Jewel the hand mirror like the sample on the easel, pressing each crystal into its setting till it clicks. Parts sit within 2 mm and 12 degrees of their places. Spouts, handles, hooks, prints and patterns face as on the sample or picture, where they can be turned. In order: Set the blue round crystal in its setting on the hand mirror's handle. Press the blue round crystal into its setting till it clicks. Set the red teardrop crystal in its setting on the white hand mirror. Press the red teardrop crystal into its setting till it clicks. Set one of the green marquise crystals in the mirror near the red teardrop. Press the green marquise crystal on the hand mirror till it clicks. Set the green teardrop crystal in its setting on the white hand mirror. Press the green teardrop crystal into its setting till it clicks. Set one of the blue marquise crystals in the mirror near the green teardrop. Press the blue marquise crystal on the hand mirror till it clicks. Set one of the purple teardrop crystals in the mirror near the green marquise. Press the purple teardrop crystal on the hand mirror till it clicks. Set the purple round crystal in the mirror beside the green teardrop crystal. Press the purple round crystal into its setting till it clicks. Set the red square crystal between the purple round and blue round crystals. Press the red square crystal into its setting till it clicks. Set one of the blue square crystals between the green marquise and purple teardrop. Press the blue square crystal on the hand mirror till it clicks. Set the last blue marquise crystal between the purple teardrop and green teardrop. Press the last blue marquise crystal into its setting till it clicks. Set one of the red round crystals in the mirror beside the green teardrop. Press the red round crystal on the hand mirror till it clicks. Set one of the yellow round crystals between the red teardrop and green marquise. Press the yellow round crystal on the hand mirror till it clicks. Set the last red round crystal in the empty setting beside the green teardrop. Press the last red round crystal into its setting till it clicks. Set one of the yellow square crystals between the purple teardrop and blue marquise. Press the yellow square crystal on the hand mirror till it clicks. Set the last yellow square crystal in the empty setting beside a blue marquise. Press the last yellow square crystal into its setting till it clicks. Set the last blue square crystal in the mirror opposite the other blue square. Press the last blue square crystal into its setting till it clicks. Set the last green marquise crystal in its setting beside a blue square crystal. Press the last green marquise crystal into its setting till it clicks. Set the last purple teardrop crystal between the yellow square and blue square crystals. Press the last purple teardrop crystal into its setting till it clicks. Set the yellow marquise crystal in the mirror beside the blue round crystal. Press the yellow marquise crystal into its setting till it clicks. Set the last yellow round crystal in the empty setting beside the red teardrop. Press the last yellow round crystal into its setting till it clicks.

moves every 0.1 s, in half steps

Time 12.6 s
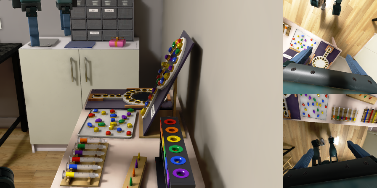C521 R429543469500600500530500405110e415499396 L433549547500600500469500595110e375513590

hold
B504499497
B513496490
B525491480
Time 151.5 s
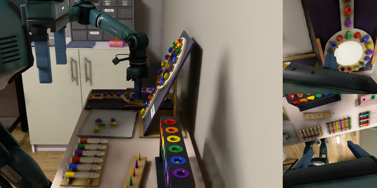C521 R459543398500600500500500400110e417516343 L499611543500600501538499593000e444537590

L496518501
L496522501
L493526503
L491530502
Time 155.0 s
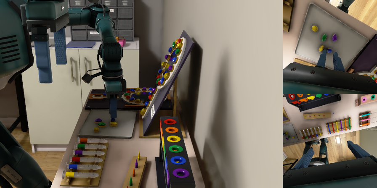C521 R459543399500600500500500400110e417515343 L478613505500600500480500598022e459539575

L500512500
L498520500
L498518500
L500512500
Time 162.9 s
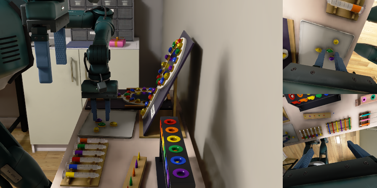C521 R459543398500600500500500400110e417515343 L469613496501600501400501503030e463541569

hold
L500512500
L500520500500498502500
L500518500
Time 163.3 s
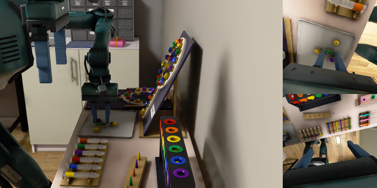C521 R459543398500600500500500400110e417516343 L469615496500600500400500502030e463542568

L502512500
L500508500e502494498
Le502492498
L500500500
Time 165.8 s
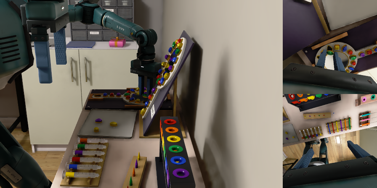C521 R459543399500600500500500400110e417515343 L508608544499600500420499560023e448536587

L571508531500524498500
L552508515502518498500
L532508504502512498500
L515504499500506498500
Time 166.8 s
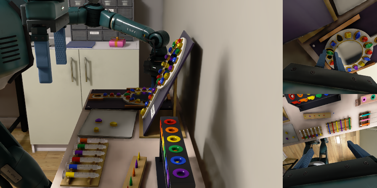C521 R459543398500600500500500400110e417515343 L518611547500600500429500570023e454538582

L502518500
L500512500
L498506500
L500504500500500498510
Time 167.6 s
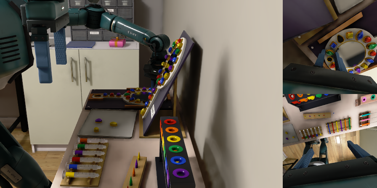C521 R459543398500600500500500400110e417515343 L518614547499600500429499571029e454540581

L500492500
L500484500
L500486500
L500494500
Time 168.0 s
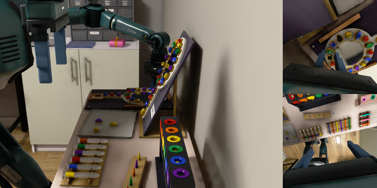C521 R459543398500600500500500400110e417515343 L518611547499600500429499571029e454539581

hold
L500500500500500500470
hold
hold
hold
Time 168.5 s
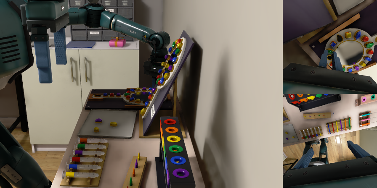C521 R459543398500600500500500400110e417515343 L518611547499600500429499571011e454539581

hold
hold
L500502500
L498510500
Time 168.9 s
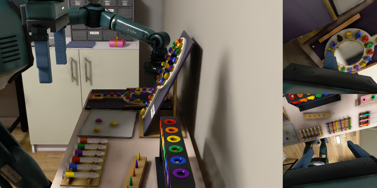C521 R459543398500600500500500400110e417515343 L518611547499600500429499571000e454539581

L496518501
L495522503
L493530505
L491536504502500502500
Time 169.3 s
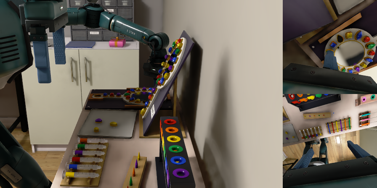C521 R458543398500600500500500400110e417515343 L518612547501600500429501571000e453539582

L491540506
hold
hold
L493528503
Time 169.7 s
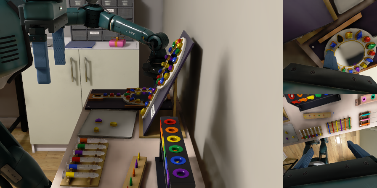C521 R458543398500600500500500400110e417515343 L518612547502600500429501571000e453540582

L496516501
L498508500
L500502500
L500490500
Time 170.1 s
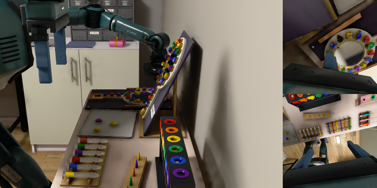C521 R459543398500600500500500400110e417516343 L518612547499600501429499571000e454539581

L498480500500498500528e497482504
L484476501500490500500
L467482500500480500500
L445492491500470500500
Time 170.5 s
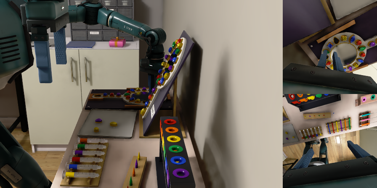C521 R459543398500600500500500400110e417515343 L513608547500600501422499563024e452536584

L427498477500460500500
L421498459500456500500
L418500442500456500500
L420502433500456500500
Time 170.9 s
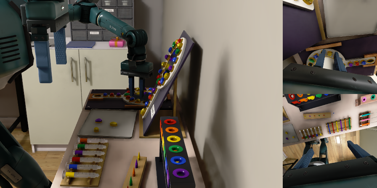C521 R459543399500600500500500400110e417515343 L495608537500600501406500535028e445536589

L425502426500456502500
L428500422500454502500e519498486
L430500421500454500500e527498477
L431500419498456500500e533502470
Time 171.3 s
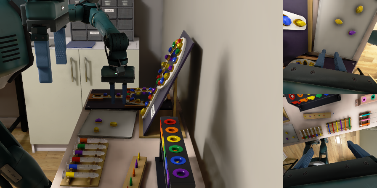C521 R459543399500600500500500400110e417515343 L480608519501600501400501502028e449536586

L432504421498456502500e536506464
L438512432500460502500
L446520446500464500500
L461522463498474500500
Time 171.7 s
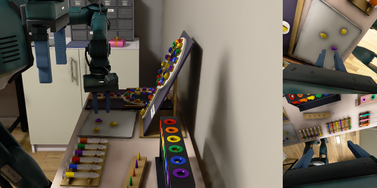C521 R459543398500600500500500400110e417515343 L467611506501600501403501474028e457538578

L476518479498484500500
L490510490500492502500
hold
hold
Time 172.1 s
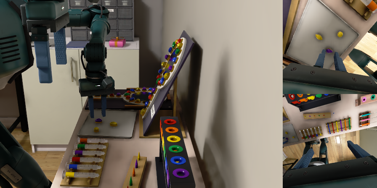C521 R459543398500600500500500400110e417515343 L465613503500600500405500469028e458540576

hold
L502510502500498498500
L502518500
L500518500
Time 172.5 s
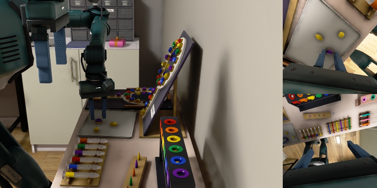C521 R459543399500600500500500400110e417515343 L465615504501600501405501469028e458541576

L500514500
hold
L500504500500500500472
hold
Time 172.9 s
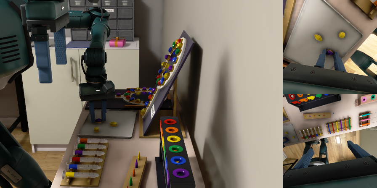C521 R459543398500600500500500400110e417515343 L465617504501600501405501469022e458542575

hold
hold
L500498500
L500488500
L502476500500498500500
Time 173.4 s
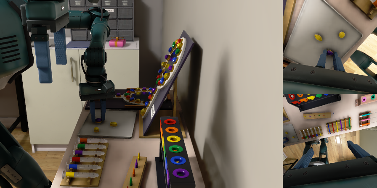C521 R459543398500600500500500400110e417515343 L465616504501600501405501469021e458542576

L512468511500488500500
L522468523500474500500
L536474542500458500500
L548482557500446500500
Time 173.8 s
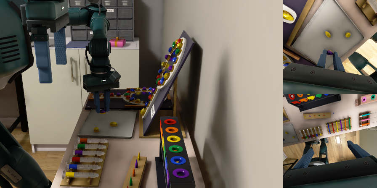C521 R459543398500600500500500400110e417515343 L470609509501600500413501451021e455539580

L553490570500442500500e461486541
L556498577500442500500
L562500578500440500500
L566502575500440500500
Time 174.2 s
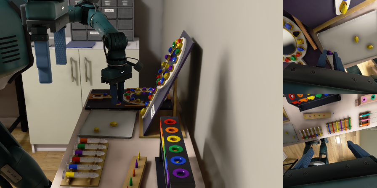C521 R459543398500600500500500400110e417515343 L482608525500600500443500418021e446537589

L572502570500442500500
L576502560500442500500
L572506547502448500500
L563508533502456500500
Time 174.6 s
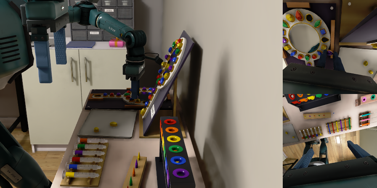C521 R459543399500600500500500400110e417515343 L498609539499600500483500401021e445538589

L545508519500468498500
L529508510500478498500
L513506505
L504502501
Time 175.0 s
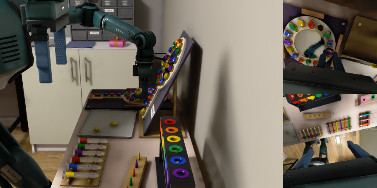C521 R459543399500600500500500400110e417515343 L505610542500600500501500400021e448539587

hold
L500500500500500500500
hold
L500508500
L500516500
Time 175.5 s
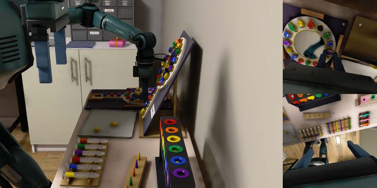C521 R459543398500600500500500400110e417515343 L505611542500600500501500400021e448539587

L500516500
L500512500
L500508500
L500504500500498500510
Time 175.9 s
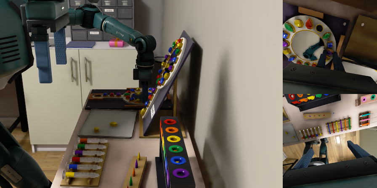C521 R459543399500600500500500400110e417515343 L505614542500600500501500400021e448540587

L500502500500498500505
hold
hold
L500498500
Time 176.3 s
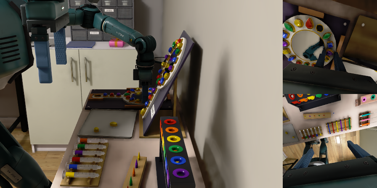C521 R459543398500600500500500400110e417515343 L505614542500600500502500400026e448541587

L500490500
L500484500
L500488500
L500494500
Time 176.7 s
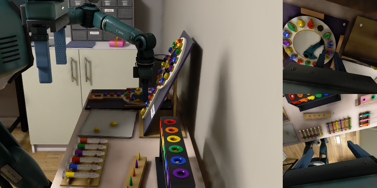C521 R459543398500600500500500400110e417515343 L505612542500600500502500400026e448540587

hold
hold
L500500500502500500474
hold
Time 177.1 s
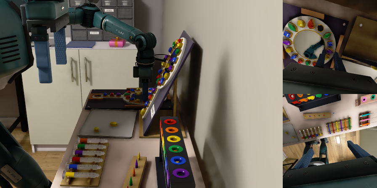C521 R459543399500600500500500400110e417515343 L505611542500600501502501400021e448540587

hold
hold
hold
hold
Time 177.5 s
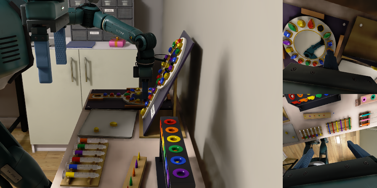C521 R459543398500600500500500400110e417515343 L505611542500600501502501400000e448540587

L500502500
L500510500
L498518502e500500500
L495522503
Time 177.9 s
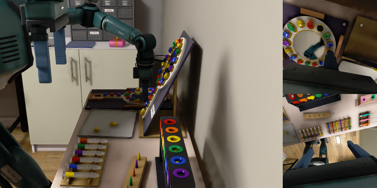C521 R459543398500600500500500400110e417515343 L505612542501600501502501400000e448539587

L493530505
L493534505
L491538504
hold
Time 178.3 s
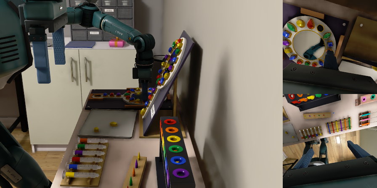C521 R458543398500600500500500400110e417515343 L505612542502600501502501400000e448539587

hold
L495526503
L498514502
L500508500
L500500500
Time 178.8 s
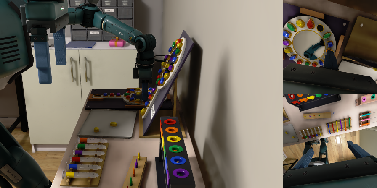C521 R459543398500600500500500400110e417516343 L505612542500600501502501400000e448540587

L500490500
L498480498500502500522
L486476491
L469482480498504500500
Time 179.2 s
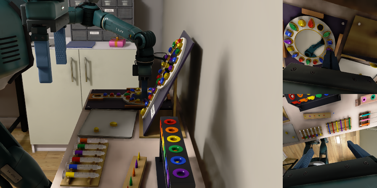C521 R459543398500600500500500400110e417515343 L504609541500600501501501400007e448538587

L451490459498508500500
L439496441500508500500
L434500421500508500500
L433502407500510502500e530498473
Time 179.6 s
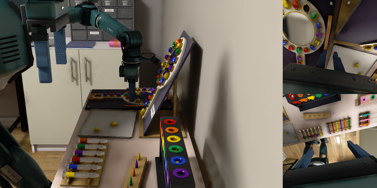C521 R459543399500600500500500400110e417515343 L492608528500600500495500400022e448538587

L439502398500510502500e543498458
L450502396500510500500e552500443
L462510405500510500500
L474520419500508500500
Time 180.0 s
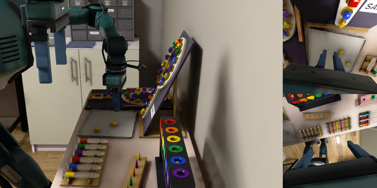C521 R459543398500600500500500400110e417516343 L481609506500600501487501401022e458538576

L485522442
L493518464498502502500
L497510483
L499504496498502500500
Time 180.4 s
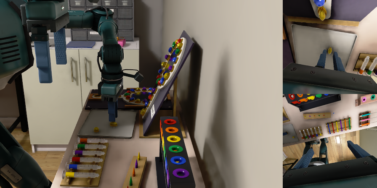C521 R459543398500600500500500400110e417515343 L479612497500600500485500401022e463541568

hold
hold
L500510500502500500500
L500520500
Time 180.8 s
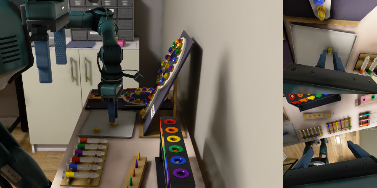C521 R459543399500600500500500400110e417516343 L479613497500600500484500401022e463542568

L500518500
L502512500
hold
L500504500500500500478
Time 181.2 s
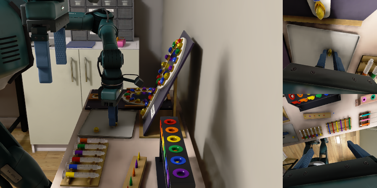C521 R459543399500600500500500400110e417516343 L479616497500600501484501401022e463543568

hold
hold
hold
L500498500
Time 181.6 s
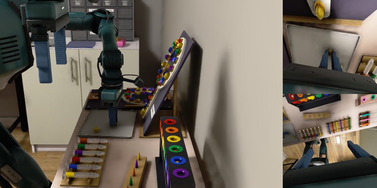C521 R459543398500600500500500400110e417516343 L479617497500600501484501401012e463543568

L500488500
L499476504
L494470517500498500500
L489468534500496500500
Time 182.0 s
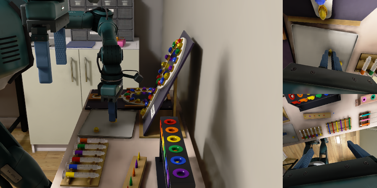C521 R459543398500600500500500400110e417516343 L478612499500600501485501401012e462541570

L480472559500494500500
L473480582500494500500
L470490598500492500500e423488586
L466498607500492502500e410488584
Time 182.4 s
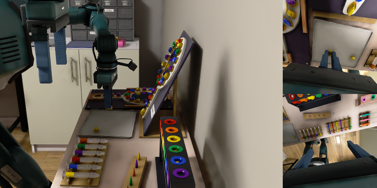C521 R459543398500600500500500400110e417516343 L473608515501600500490500401012e450538585

L464502609500492502500
L464502609502492500500
L463502611502492500500
L466502607500492500500
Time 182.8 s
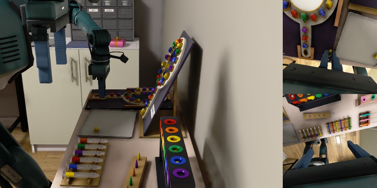C521 R459543398500600500500500400110e417516343 L464608540500600500496500400012e425537601

L468506596500492500500
L473508580502494500500
L483510556502496500500
L491510535
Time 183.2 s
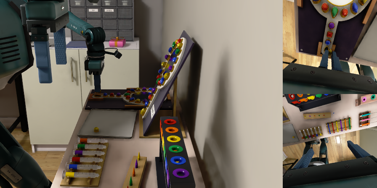C521 R459543399500600500500500400110e417516343 L458610557500600500500500400012e404538606

L497506516500498500500
hold
L500500500
hold
hold
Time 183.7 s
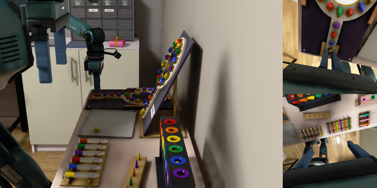C521 R459543398500600500500500400110e417515343 L458610559500600500501500400012e402538606

L500508500
L500516502502502500500
L500518502
L500514500500500500500
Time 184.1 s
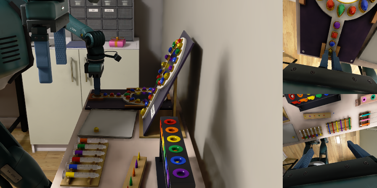C521 R459543399500600500500500400110e417515343 L458613559500600501500501400012e403538606

L498508498
L500504500500500500510
L500502500500500500505
hold
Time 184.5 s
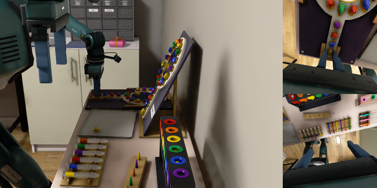C521 R459543399500600500500500400110e417515343 L458614559500600501501501400017e403538606

L500490498
L500482500
L500486500
hold
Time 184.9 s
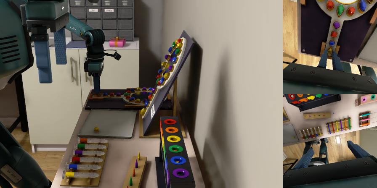C521 R459543398500600500500500400110e417515343 L458612559500600501501501400017e403538606

hold
L500500500500500500483
hold
hold
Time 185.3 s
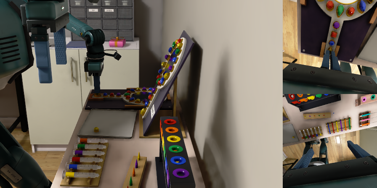C521 R459543398500600500500500400110e417515343 L458612559500600501501501400001e403538606

hold
hold
L500508502
L498516502
